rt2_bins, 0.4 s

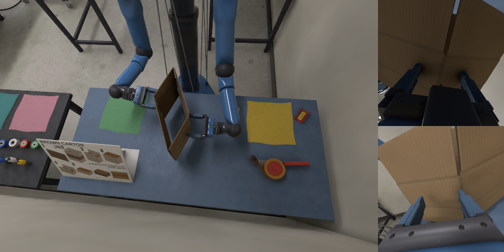R 432 -91 209, 8 98 -18, 99 -10 -8, 78. L 563 83 199, -4 -100 2, 100 -4 -2, 94. Base. Camera 879 159 1067, -34 -8 -94, -8 100 -6

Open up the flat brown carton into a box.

0 128 128 128 128 128 128 42 128 128 128 128 128 128 0 127 137 125
